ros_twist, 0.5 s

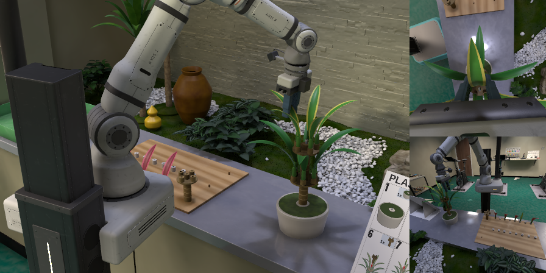R 501 -302 371, 2 11 -99, 98 -21 0, 29. Base. Camera -988 -831 999, 80 44 -41, 47 -88 -2

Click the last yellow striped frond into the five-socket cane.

twist: {linear: {x: 0.001, y: 0.000, z: 0.014}, angular: {x: 0.00, y: 0.00, z: 0.00}}
gripper: {position: 0.000}
cmd_vel: {linear: {x: 0.000, y: 0.000}, angular: {z: 0.000}}
